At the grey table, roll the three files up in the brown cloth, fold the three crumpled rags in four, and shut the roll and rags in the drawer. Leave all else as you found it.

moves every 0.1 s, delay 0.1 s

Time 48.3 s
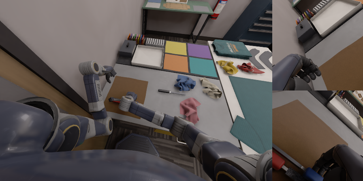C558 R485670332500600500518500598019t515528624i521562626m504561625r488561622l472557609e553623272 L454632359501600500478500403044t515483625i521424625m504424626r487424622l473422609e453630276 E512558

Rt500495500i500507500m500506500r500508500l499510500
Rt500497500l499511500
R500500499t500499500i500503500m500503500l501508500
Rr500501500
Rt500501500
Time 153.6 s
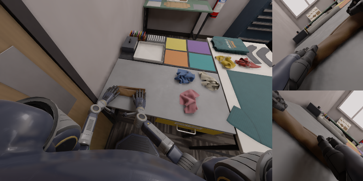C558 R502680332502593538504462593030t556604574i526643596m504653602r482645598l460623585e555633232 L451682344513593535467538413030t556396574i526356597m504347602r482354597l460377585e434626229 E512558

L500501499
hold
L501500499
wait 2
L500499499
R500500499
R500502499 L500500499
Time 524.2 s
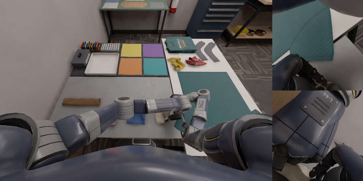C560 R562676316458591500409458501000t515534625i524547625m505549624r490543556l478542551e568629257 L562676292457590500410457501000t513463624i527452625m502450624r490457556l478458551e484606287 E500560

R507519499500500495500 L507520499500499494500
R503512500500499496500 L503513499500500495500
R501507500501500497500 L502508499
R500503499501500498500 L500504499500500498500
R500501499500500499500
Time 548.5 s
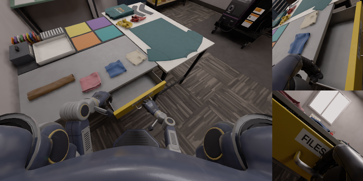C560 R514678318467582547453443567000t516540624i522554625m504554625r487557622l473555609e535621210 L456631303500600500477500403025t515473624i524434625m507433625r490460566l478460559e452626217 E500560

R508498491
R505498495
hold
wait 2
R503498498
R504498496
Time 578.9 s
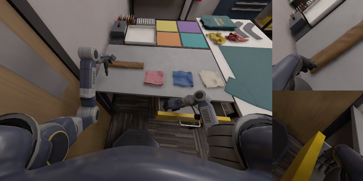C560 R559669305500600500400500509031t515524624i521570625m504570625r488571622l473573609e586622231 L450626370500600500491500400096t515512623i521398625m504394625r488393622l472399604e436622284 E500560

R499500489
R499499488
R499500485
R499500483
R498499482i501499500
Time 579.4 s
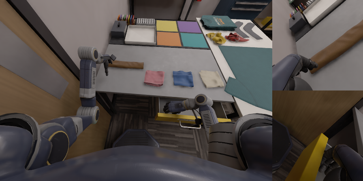C560 R559669298500600500400500509032t515524624i521570625m504570625r488571622l473573609e584621225 L450626370500600500491500400096t515512623i521398625m504394625r488393622l472399604e436622284 E500560

R498499482
R499500482
R499500481
R499500481
R499499481
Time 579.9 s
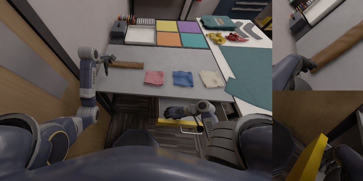C560 R558669289500600500400500509032t515524624i521570625m504570625r488571622l473573609e583617216 L450626370500600500491500400096t515512623i521398625m504394625r488393622l472399604e436622284 E500560

R499499481
R499500481
R499500481
R499500482
R499500481
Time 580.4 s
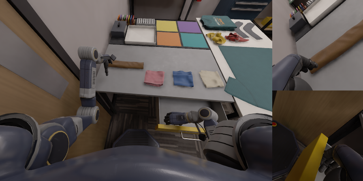C560 R557669280500600500400500509032t515524624i521570625m504570625r488571622l473573609e582612206 L450626370500600500491500400096t515512623i521398625m504394625r488393622l472399604e436622284 E500560

R499500481i501500501
R499500481500499500500
R499500481
R499500481i500498500
R499500482
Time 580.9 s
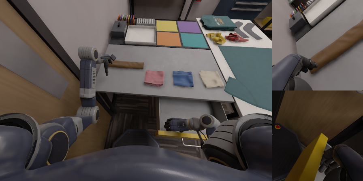C560 R556669271500600500400500509032t515524624i521571626m504570625r488571622l473573609e581606198 L450626370500600500491500400096t515512623i521398625m504394625r488393622l472399604e436622284 E500560

R500500482i500498499
R500500483
R500500486
R500500488
R500500490
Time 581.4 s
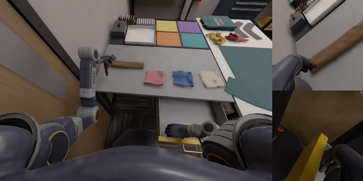C560 R556669263500600500400500509031t515524624i521569625m504570625r488571622l473573609e578600191 L450626370500600500491500400096t515512623i521398625m504394625r488393622l472399604e436622285 E500560

R500500492i501500500
R500500492
R500500492
R500500492
R500500492e492498495
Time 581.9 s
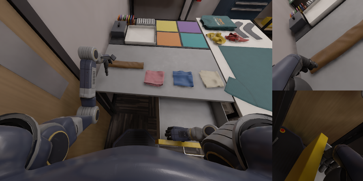C560 R555669259500600500400500509031t515524624i521570625m504570625r488571622l473573609e577597188 L450626370500600500491500400096t515512623i521398625m504394625r488393622l472399604e436622284 E500560

R500500492e488500495
R500500492e488501496
R500500493e488501496
R500500493e489501497
R500500495e490502498
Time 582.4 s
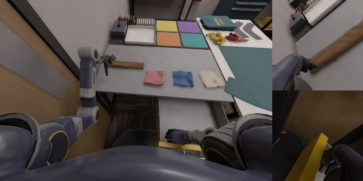C560 R555669256500600500400500509031t515524624i521570625m504570625r488571622l473573609e571597185 L450626370500600500491500400096t515512623i521398625m504394625r488393622l472399604e436622284 E500560

R500500497e491504500
R500500498e494503500
hold
hold
R500496499t500495500i500506500m500505500r500505500l500505500 Lt500496501i500499500m500504500r500504500l499500500
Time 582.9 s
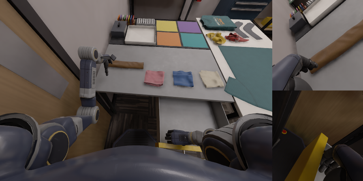C560 R555669255500600500400500509031t515524624i521570625m504570625r488571622l473573609e567598185 L450626370500600500491500400096t515512623i521398625m504394625r488393622l472399604e436622284 E500560

R499492500t500487501i500516500m500513501r500512500l500513500 Lt500494502i500501500m500502500
R497485502t500479500i500527499m500519501r500520500l500520498 Lt500498501i500499500m500503500l500499500
R494479504t500475500i500531498m500524500r500520501l499521495
R492474506t500481500i500515500m500519500r500519499l499515495 Li500499500
R491472507500501500500t500489499i500504500m500511499r500512499
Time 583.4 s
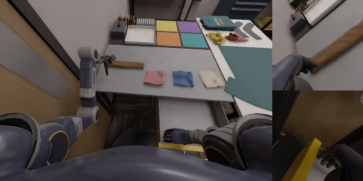C560 R553661256500600500400500509087t515498625i521603625m504595626r488594623l472597606e567597185 L450626370500600500491500400096t515509624i521397625m504398625r488397622l472399604e436622285 E500560

R487475509500503500500
R482479511500506500500i500499500
R477483513500510500500
R473487516500513500500
R470490517500514500500
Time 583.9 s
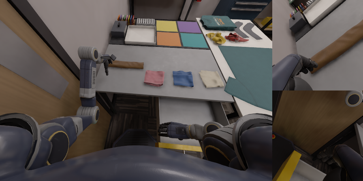C560 R544649263500600500402500521096t515491624i521602625m504602625r488603622l472602604e565599185 L450626370500600500491500400096t515509624i521398625m504398625r488397622l472398604e436622285 E500560

R469491518501515500500
R468491518501516501500
R468490518500516501500
R469490518500515500500
R470491519501515500500
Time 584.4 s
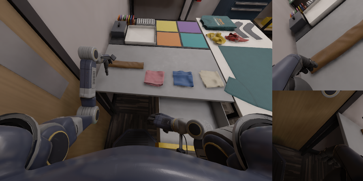C560 R526644273501600499412501548096t515491624i521602625m504602625r488603622l472602604e561605189 L450626370500600500491500400096t515509624i521398625m504398625r488397622l472398604e436622285 E500560

R473491523501515501500 L500500501
R477491527500514501500 L500500503
R482491533500514501500 L500500505500500499500
R487490538500514501500 L500500507
R490491540500513501500 L500500508
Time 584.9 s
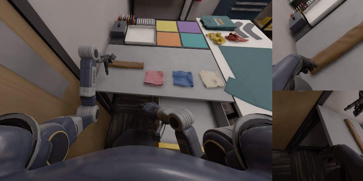C560 R514639289500600500429500570096t515491624i521602625m504602625r488603622l472602604e556620205 L450626372501600499491499400096t515509624i521398625m504398625r488397622l472398604e436621286 E500560

R492491542500513501500 L500500508
R492491543500513501500 L500501508500500499500
R492491543500513501500 L500501508
R492490542500513501500 L500500508501500499500
R492490542500513502500 L500500508
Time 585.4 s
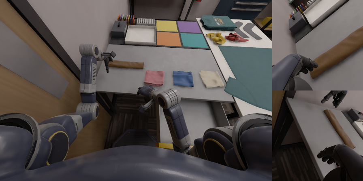C560 R509634313498600499449500586096t515491624i521602625m504602625r488603622l472602604e552632237 L450627377502600499491500400096t515509624i521398625m504398625r488397622l472398604e436619288 E500560

R492491543500513501500 L500500509500500499500
R492491543500513501500 L500500509
R492490543500513501500 L500501508500499499500
R492491542500513501500 L500501508
R493491542501513501500 L500500509501500499500
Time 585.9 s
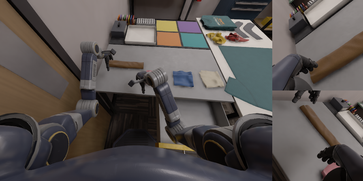C560 R505629338496600498472501596096t515491624i521602625m504602625r488603622l472602604e549630265 L450628382504600499491499400096t515509624i521398625m504398625r488397622l472398604e436617291 E500560

R493492543501512501500 L500501509
R494495543501511501500 L500502510500500499500
R496499543501509502500 L500503513
R497503543501507502500 L501504515500500499500
R498507543500506502500 L501505516500500498500
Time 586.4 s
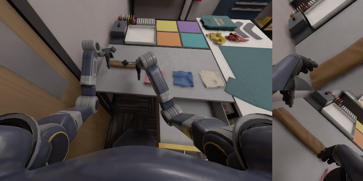C560 R502627363494600499493500600096t515491624i521602625m504602625r488603622l472602604e544622283 L450629389506600499491500400096t515509624i521398625m504398625r488397622l472398604e436614295 E500560

R499508543501506502500 L501505517
R500509543501506502500 L501505517501500498500
R499510542501505502500 L502506517
R499510540501505502500 L501507517500500499500
R499511535501504501500 L501508515500500499500
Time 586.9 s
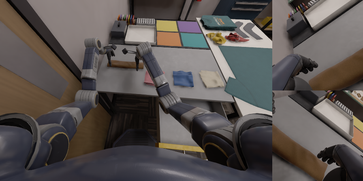C560 R501632387491600500504501600096t515491624i521602625m504602625r488603622l472602604e540612296 L450633399509600499491500400096t515509624i521398625m504398625r488397622l472398604e437609300 E500560

R499513528501503501500 L501510512
R499514519 L501512508501499499500
R499514510 L501511504
R499511504 L501509502
R500506501501501500500 L500506500
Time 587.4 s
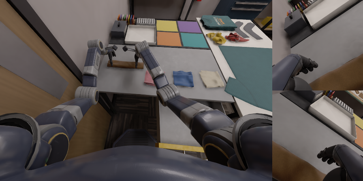C560 R500640399490599500508501600096t515491624i521602625m504602625r488603622l472602604e537604302 L451639404511599499492500400096t515509624i521398625m504398625r488397622l472398604e437606303 E500560

R500502500 L500502500
hold
hold
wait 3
R502499498 L501498498
hold
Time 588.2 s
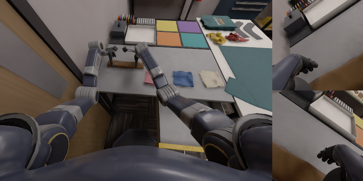C560 R500641400490599501509500600096t515491624i521602625m504602625r488603622l472602604e537604303 L451641405511599499492500400096t515509624i521398625m504398625r488397622l472398604e438606303 E500560

hold
hold
R500502499 L500501499
R500504499 L500504499
R501507499 L500507498
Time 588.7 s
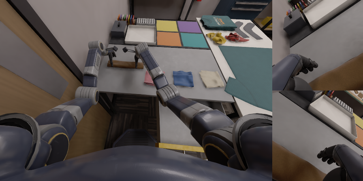C560 R500641399490599501509500600096t515491624i521602625m504602625r488603622l472602604e537605302 L451641405510599499492500400096t515509624i521398625m504398625r488397622l472398604e438606303 E500560

R501509499 L501508498
R501509500 L501509499
R500509500 L501509499
R500509499 L500509499
R501509499 L500509499
